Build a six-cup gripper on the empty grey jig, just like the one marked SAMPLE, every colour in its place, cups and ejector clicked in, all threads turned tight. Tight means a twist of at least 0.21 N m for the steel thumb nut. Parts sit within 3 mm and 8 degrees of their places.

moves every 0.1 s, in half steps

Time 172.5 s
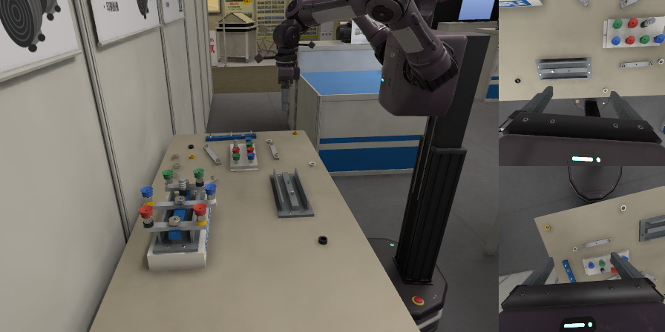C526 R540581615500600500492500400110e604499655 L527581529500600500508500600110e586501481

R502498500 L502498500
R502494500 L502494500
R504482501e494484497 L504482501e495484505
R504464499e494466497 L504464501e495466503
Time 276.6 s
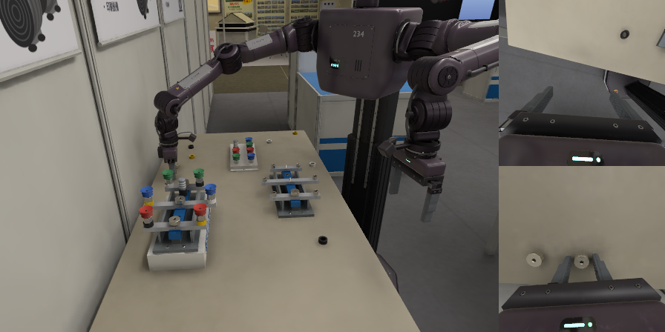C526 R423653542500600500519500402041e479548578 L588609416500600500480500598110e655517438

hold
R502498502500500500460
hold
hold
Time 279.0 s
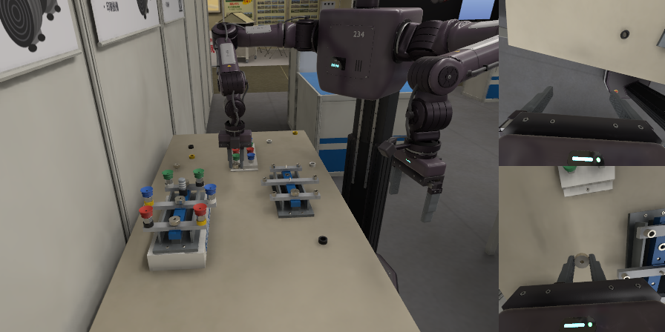C526 R487633521500600500600500506027e476531587 L588609416500600500480500598110e655517438

R587482475500440498500e503492454
R585482474498438500500e506488450
R585482474500438500500
R585480473500440500500
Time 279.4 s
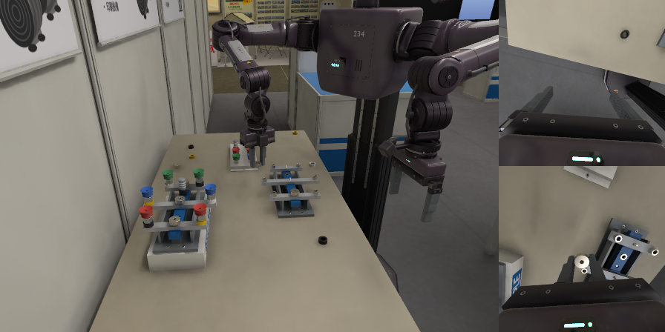C526 R506629514500600500586500551027e478528576 L588609416500600500480500598110e655516438

R587482473500440500500
R587482473500442500500
R583486476500454498500
R576490477498470498500
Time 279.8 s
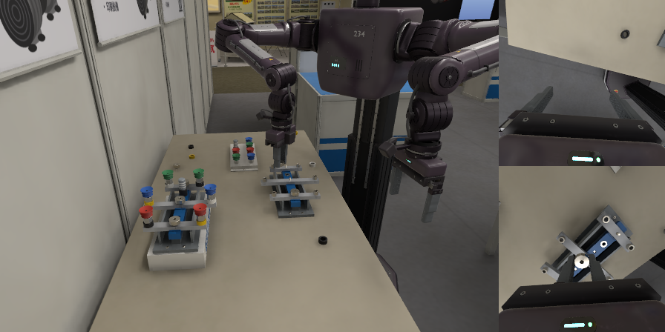C526 R524626508500600500560500580027e482527562 L588609416500600500480500598110e655516438

R557500484498484500500e524500449
R534506491
R515506496
R504502503
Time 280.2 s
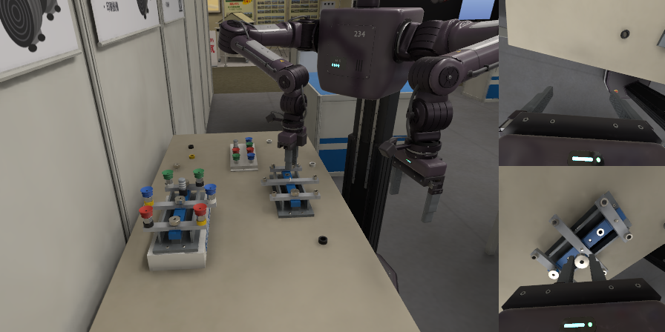C526 R531627506500600500557500582027e485528555 L588609416500600500480500598110e655516438

hold
hold
hold
R502498502
hold
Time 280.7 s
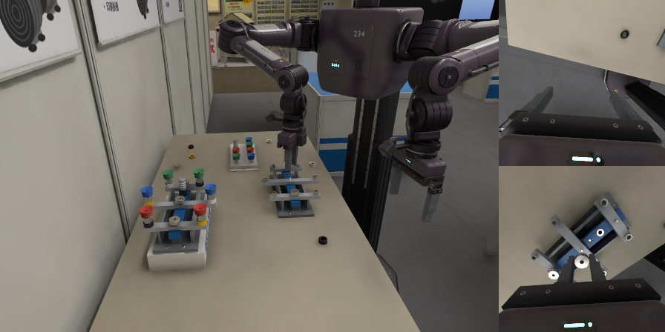C526 R531627506500600500557500582027e485528555 L588609416500600500480500598110e655516438

hold
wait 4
R497500504
hold
hold
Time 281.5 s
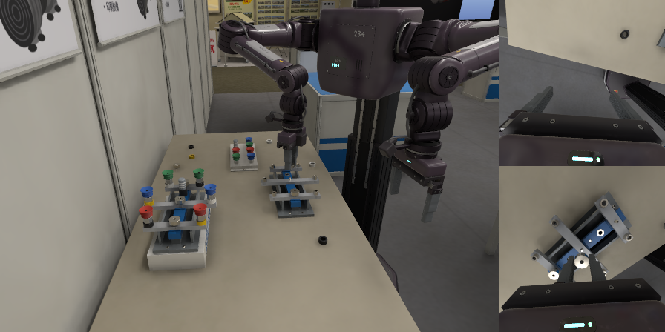C526 R531627506500600500557500582027e485528555 L588609416500600500480500598110e655516438

hold
R499510504
R499522506
R497530504
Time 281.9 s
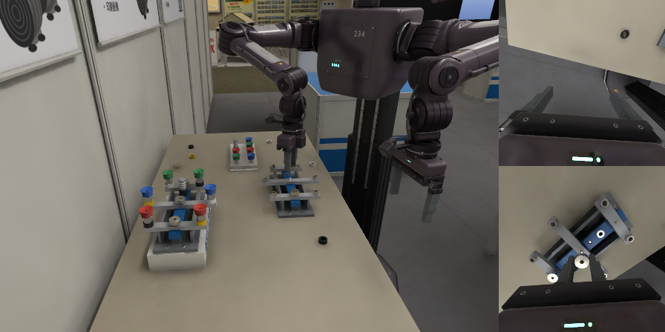C526 R531630506500600500557500582027e485529555 L588609416500600500480500598110e655516438

R498532502500500500500
R499528504
R501520504
R502514502
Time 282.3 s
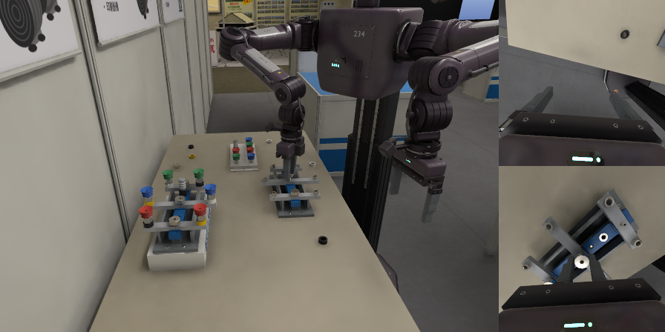C526 R530636506500600500557500582027e485533554 L588609416500600500480500598110e655516438

R502510502
R502512502
hold
hold
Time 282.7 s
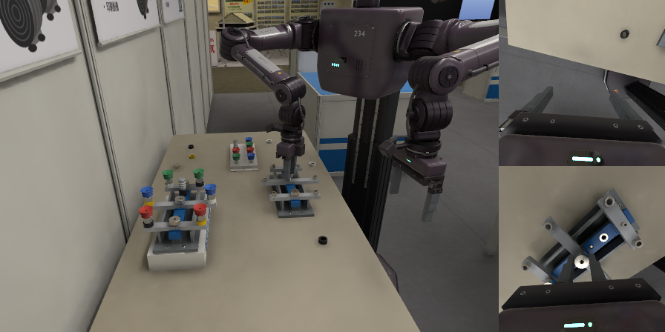C526 R530636506499600500557500582027e485533554 L588609416500600500480500598110e654516438

hold
R502502502
R502490502
R502472502500500498500
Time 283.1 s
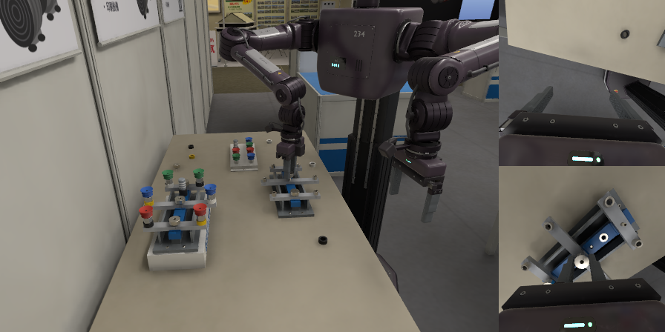C526 R530636506500600500557500582027e485533554 L588610416500600500480500598110e654516438

R502458502
R501462504
R499470504
R499482504
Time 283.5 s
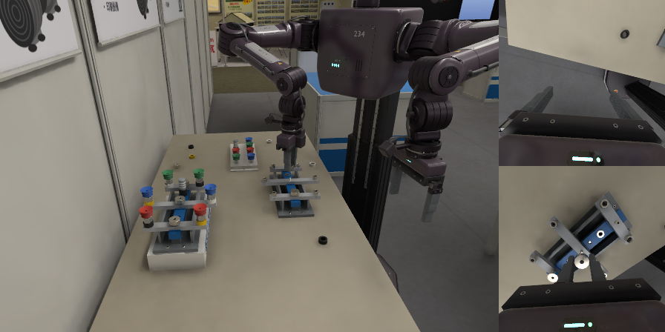C526 R530628506500600500557500582027e484529556 L588609416500600500480500598110e655516438

hold
hold
hold
hold
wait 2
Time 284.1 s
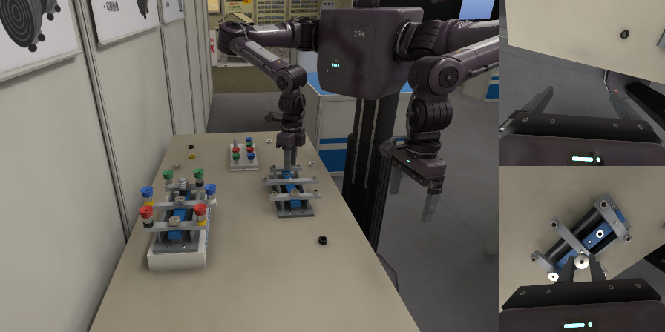C526 R530627506500600500557499582027e484529556 L588609416500600500480500598110e655516438

R502510500
R502522500498500500500e505508491
R502530502
R500532502
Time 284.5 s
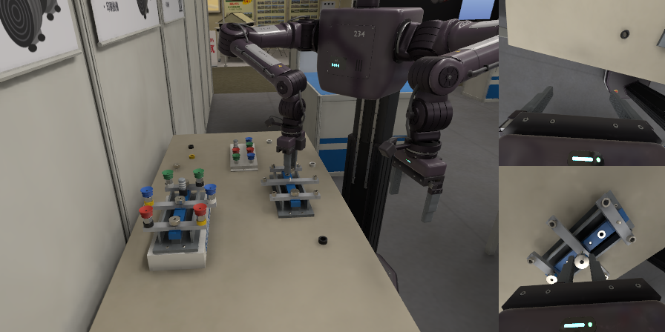C526 R531632506501600500557500582027e485530555 L588609416500600500480500598110e655516438

R500528502
R499518504
R501514504
R502512502
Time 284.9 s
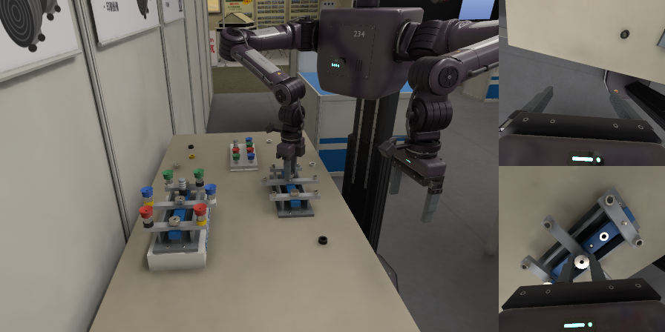C526 R531637506501600500557500582027e485534554 L588609416500600500480500598110e655516438

hold
R500500502
hold
hold
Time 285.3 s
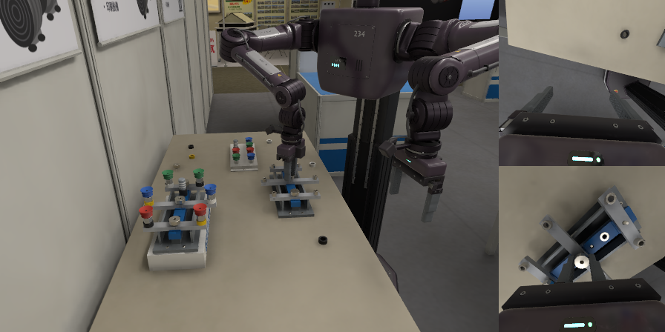C526 R531638506500600500557500582027e485534554 L588609416500600500480500598110e655516438

R500500502500526500500
R500500502500554500500
R500500502500578500500e499516504
R500500502500594500500
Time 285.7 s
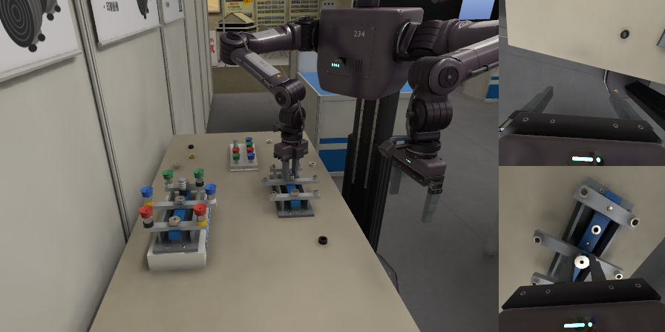C526 R531638506500600500587500549027e485537555 L588609416500600500480500598110e655516438

R499500504500600500500
R499500504500602500500
R501500504500602500500e501524506
R501500504500600500500
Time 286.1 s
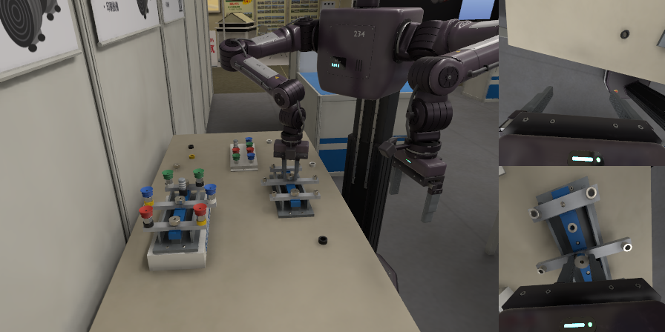C526 R531638506500600500599500483027e485542557 L588609416500600500480500598110e655516438

R502500502500586500500
R502500502500566500500
R502500502500536500500
R502500502500512500500
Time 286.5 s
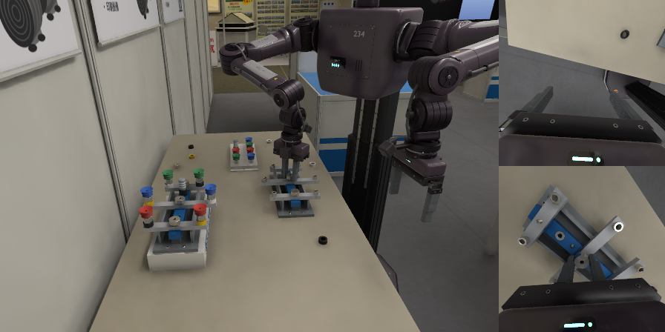C526 R531638506499600500578500438027e485546558 L588609416500600500480500598110e655516438

hold
hold
R502500502500500500510
R502500502500500500508
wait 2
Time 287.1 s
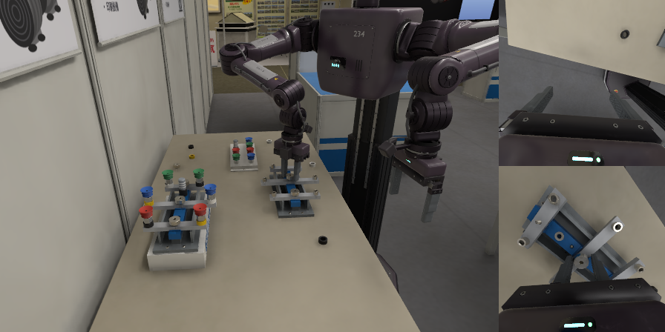C526 R531638506500600500578500437035e485546558 L588609416500600500480500598110e655516438

hold
hold
R499498504500484500500
R499498504500458500500e499484494
R500498502498430500500
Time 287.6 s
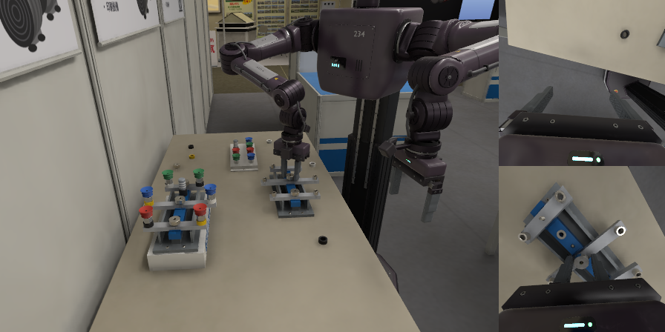C526 R531638506500600500586500450035e485545557 L588609416500600500480500598110e655516438

R500500502500404500500
R499500504500392500500e502474488
R499498504500388500500
R500498502500388500500
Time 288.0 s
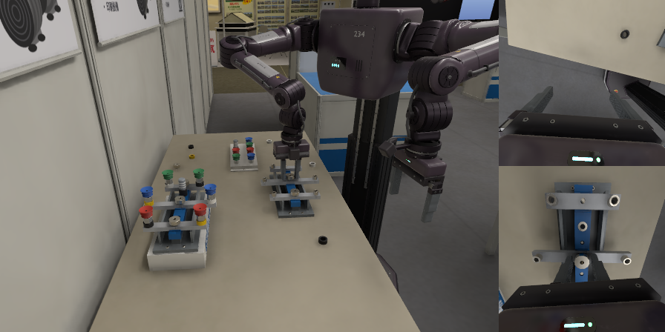C526 R531638506500600500597500525035e485539556 L588609416500600500480500598110e655516438

R502500502500388500500e504474486
R500498502500388500500
R500498502500388500500e504466486
R502498502500388498500
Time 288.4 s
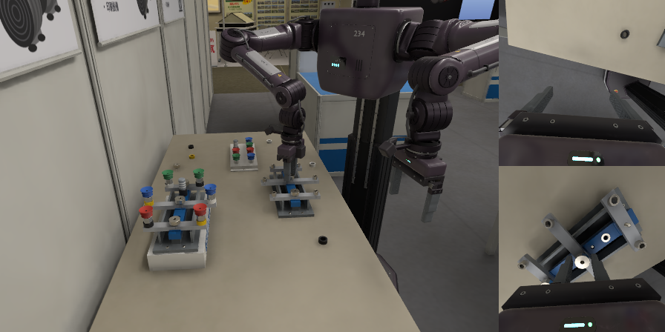C526 R531638506500600500544500590035e486533553 L588609416500600500480500598110e655516438

R502498502500388498500
R500500502498388500500e511470483
R499500504498388500500
R499498504500388500500
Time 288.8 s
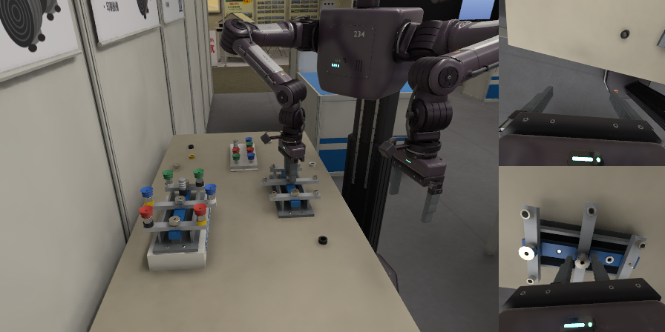C526 R531638506501600500461500592035e488526550 L588609416500600500480500598110e655517438

R500498502500388500500e517466478
R500498502500388500500
R502498502500388500500e507488491
R501498504500388500500e498504502
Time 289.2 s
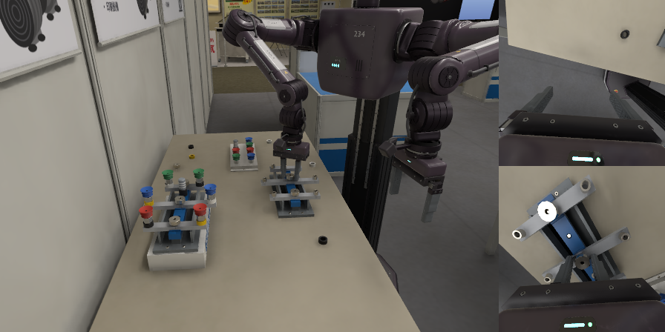C526 R531638506500600501405500531035e491521546 L588609416500600500480500598110e655517438

R499500504500388498500e498500502
R500500502500388498500e500500498
R500498502498388500500e505496495
R502498502498388500500e500500500
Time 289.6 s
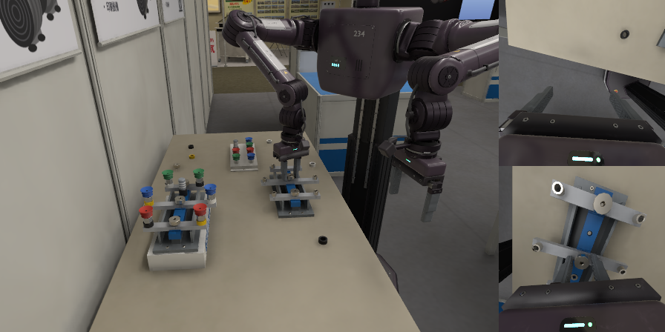C526 R531638506500600501414500448035e491520546 L588609416500600500480500598110e655516438

R501498504500386500500e498504502
R499500504500398500500e498504502
R500500502500416500500
R500500502500444500500
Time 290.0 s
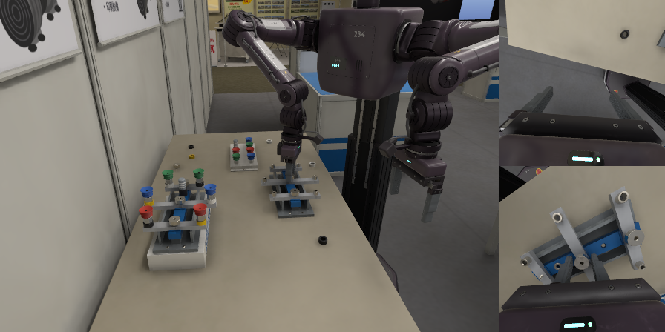C526 R531638506500600501474500403035e491520546 L588609416500600500480500598110e655517438

R500498502500476500500
hold
R499498504500500500500
hold
R500500502500500500465
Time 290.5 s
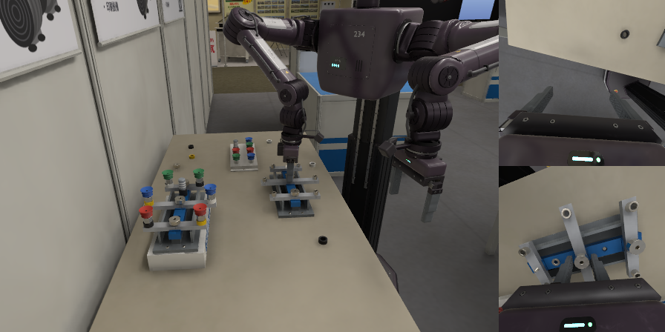C526 R531638506499600501485501401035e492519545 L588609416500600500480500598110e655517438

hold
hold
hold
hold
hold
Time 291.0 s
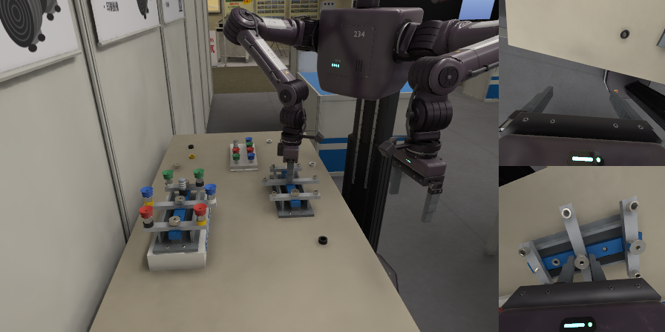C526 R531638506499600501485501401027e492519545 L588609416500600500480500598110e655517438

R502498502498516500500
R502498502498542500500
R502498502500572500500
R502498502500596500500
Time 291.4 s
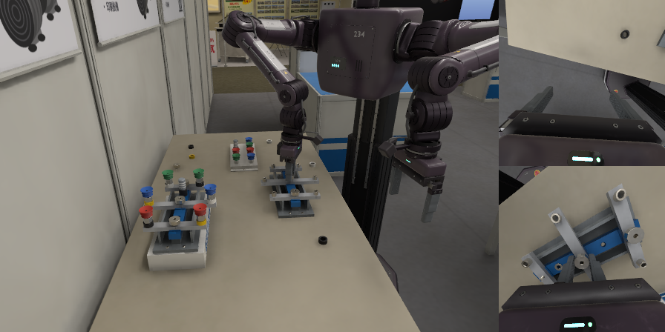C526 R531638506500600501456501410027e490522547 L588609416500600500480500598110e655517438

R502498502498608500500
R502498502500610500500
R502498502500612500500
R502498502498612500500
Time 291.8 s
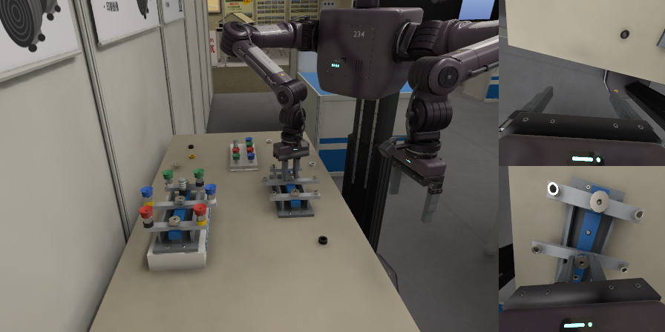C526 R531638506500600501404500473027e487530551 L588609416500600500480500598110e655517438

R502498502500612500500e492524513
R502498502500612500500
R502498502500612500500
R502498502500610500500
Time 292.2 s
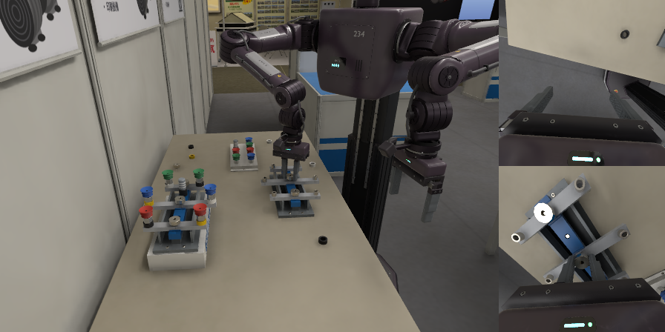C526 R531638506501600501417500555027e485536554 L588609416500600500480500598110e655516438

R502498502500612500500
R502498502500612500500
R502498502500612500500e499510504
R502498502500612500500e503496494
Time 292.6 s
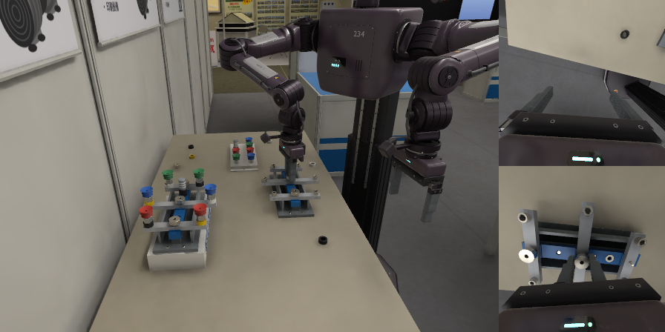C526 R531638506501600500487501599027e485541557 L588609416500600500480500598110e655516438

R502498502500610500500e503500496
R502498502500612500500e500498498
R502498502500612500500
R502498502500612500500e503498494
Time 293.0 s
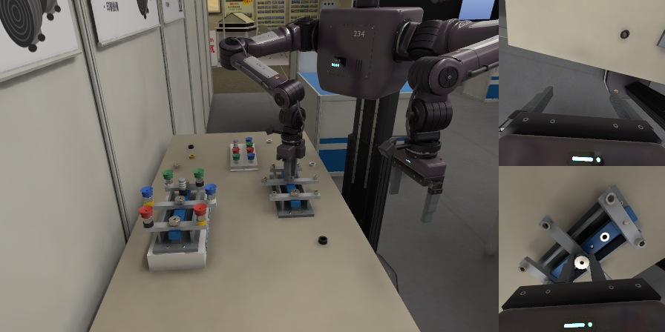C526 R531638506500600499558501582027e485542557 L588609416500600500480500598110e655516438

R502498502500612498500e503496494
R502500502500612498500e501494496
R502498502500612500500e503504496
R502498502500612500500
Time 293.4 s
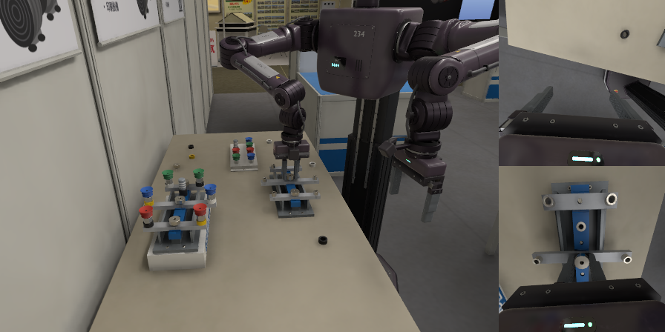C526 R531638506499600499600501500027e485541556 L588609416500600500480500598110e655516438

R502500502500602500500e501520504
R500498502500584498500
R500498502500556498500
R502498502500524500500
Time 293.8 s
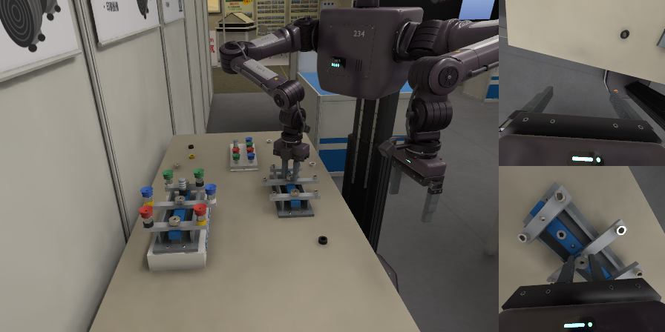C526 R531638506500600500581500441027e485545558 L588609416500600500480500598110e655516438

hold
hold
R500498502500500500510
R500498502500500500508
hold
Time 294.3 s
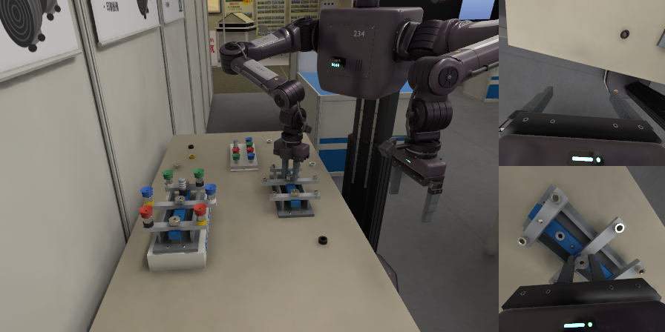C526 R531638506499600500579501439032e485545557 L588609416500600500480500598110e655516438

hold
R499500504500496500500
R499500504500472500500
R501500504498442500500
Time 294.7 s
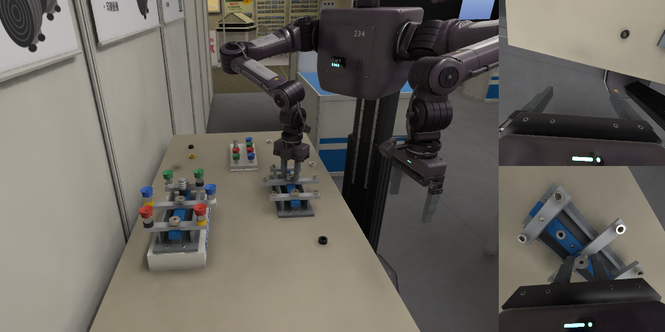C526 R531638506499600500585501447035e485545557 L588609416500600500480500598110e655516438

R502498502498416500500e499476492
R500498502500398500500
R500498502500388500500
R502500502500388500500
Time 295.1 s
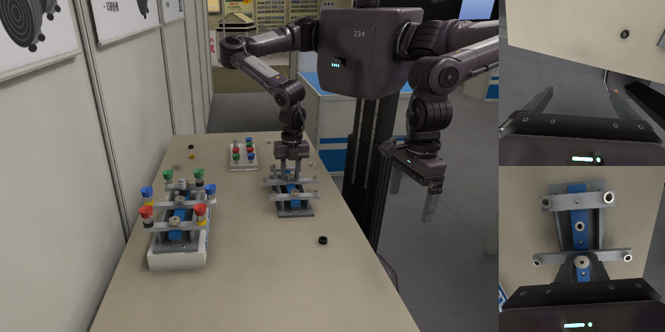C526 R531638506500600499599500517035e485540556 L588609416500600500480500598110e655516438

R502500502500388500500e504470484
R499498504500388500500
R499498504500388500500
R502498502500388500500e506468485
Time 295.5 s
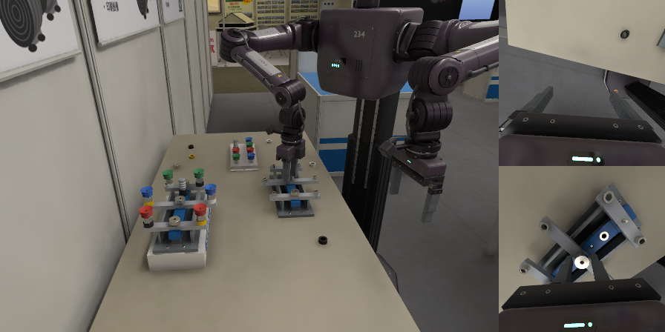C526 R531638506500600500552500586035e486534553 L588609416500600500480500598110e655517438

R502498502500388500500
R500498502500388500500
R499500504500388500500e513468482
R499498504500388500500
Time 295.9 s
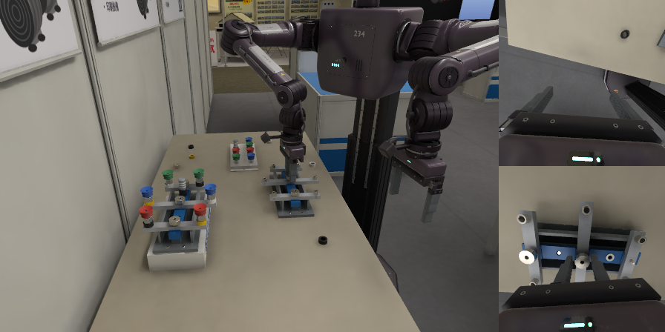C526 R531638506500600500469500595035e488526549 L588609416500600500480500598110e655516438

R500498502500388498500
R500498502500388498500
R500498502498388500500e510484489
R501498504498388500500e503498496
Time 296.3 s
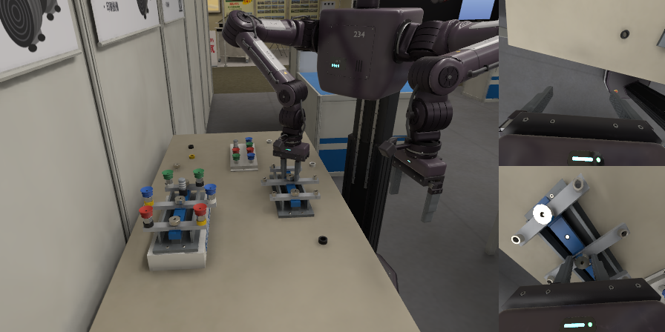C526 R531638506500600501408500538035e491521546 L588609416500600500480500598110e655517438

R499500504500388500500e500500498
R499500504500388500500e503504496
R500500502500388500500e503498496
R500498502500388500500e503500496
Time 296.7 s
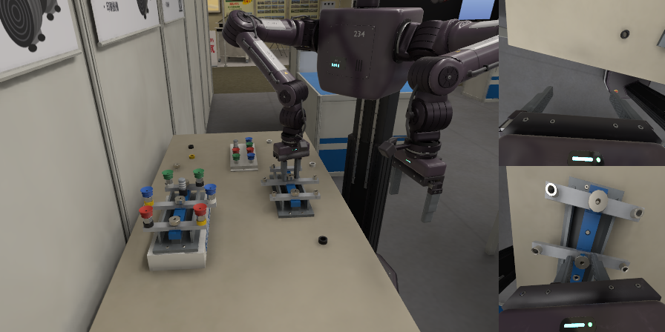C526 R531638506500600501410500455035e491521546 L588609416500600500480500598110e655516438

R500498502500388500500e498502502
R499498504500390498500e500502500
R499500504500406500500
R500500502500428500500e500504498
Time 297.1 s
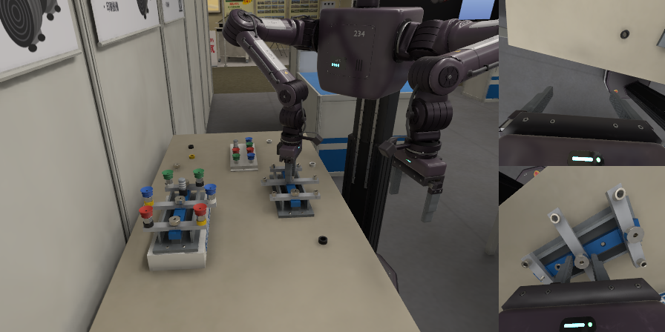C526 R531638506499600501470500405035e491520545 L588609416500600500480500598110e655516438

R502498502500460500500
hold
hold
R502500502500500500465
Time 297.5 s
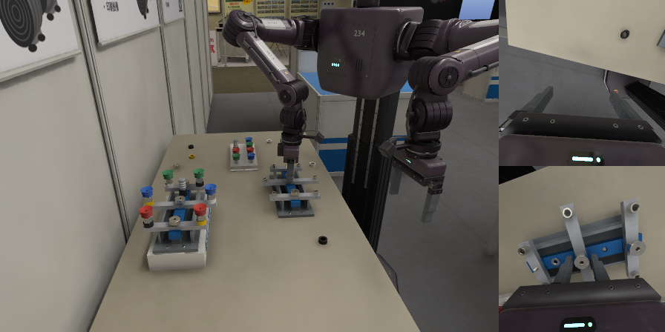C526 R531638506499600501487501401035e491521546 L588609416500600500480500598110e654516438

hold
hold
hold
hold
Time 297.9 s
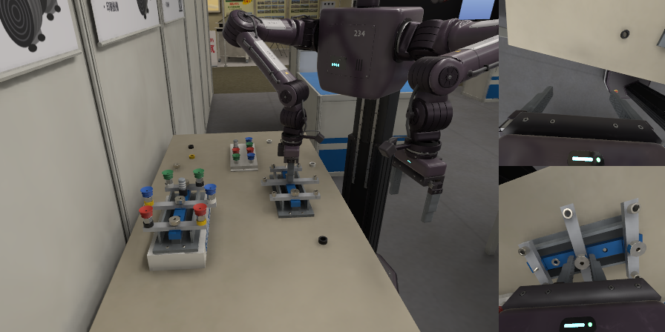C526 R531638506499600501487501401027e491521546 L588609416500600500480500598110e654516438

hold
R500498502500506500500
R500498502500528500500
R500498502498556500500
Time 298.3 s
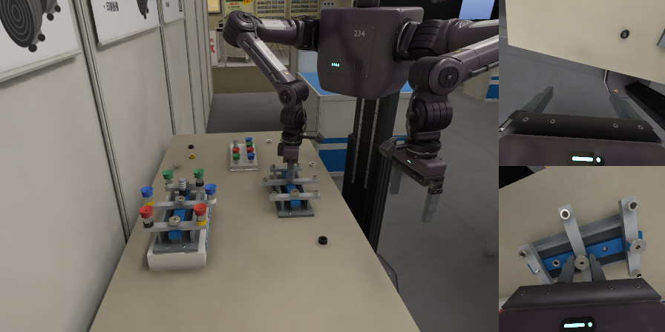C526 R531638506499600501478501402027e491522546 L588609416500600500480500598110e654516438

R500498502498584500500
R499498504500604500500
R499498504500612500500
R499498504500614500500
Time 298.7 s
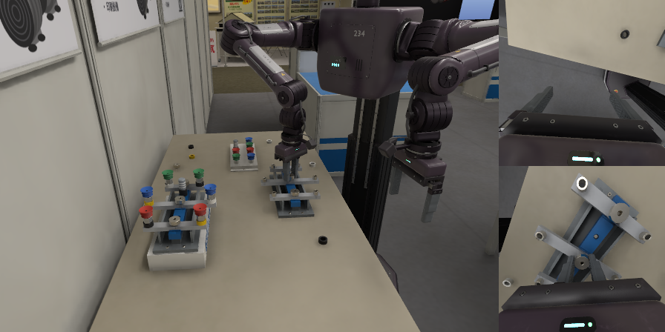C526 R531638506500600501418501443027e487528550 L588609416500600500480500598110e655516438

R501498504500612500500
R501498504500612500500
R502498502500612500500
R502498502500612500500
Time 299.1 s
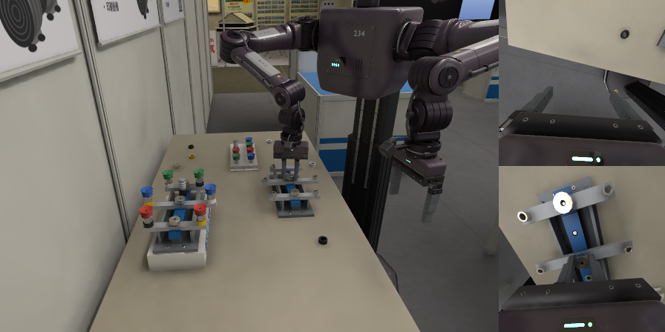C526 R531638506501600501403501525027e485536554 L588609416500600500480500598110e655516438

R502498502500612500500e499524508
R502500502500614500500
R502500502500612500500
R502500502500612500500e502510500
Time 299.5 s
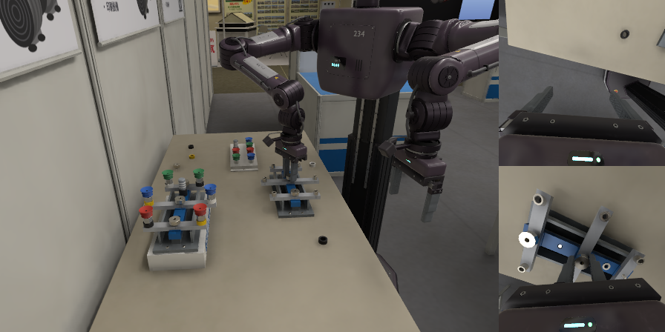C526 R531638506501600500456501590027e485542557 L588609416500600500480500598110e655516438

R502500502500612500500e503502496
R504500503500614500500e503498494
R502500502500614500500e503498494
R502500500500612498500e502506498
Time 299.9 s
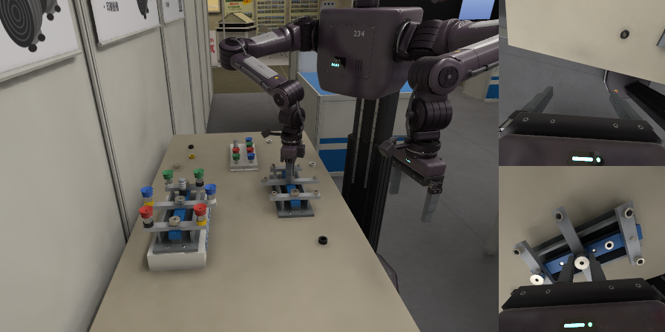C526 R531638506500600499539501592027e485541557 L588609416500600500480500598110e655516438

R502500500500612498500e503502496
R502500500500612500500e503496492
R502500500500612500500e503496492
R502500500500614500500e502508498
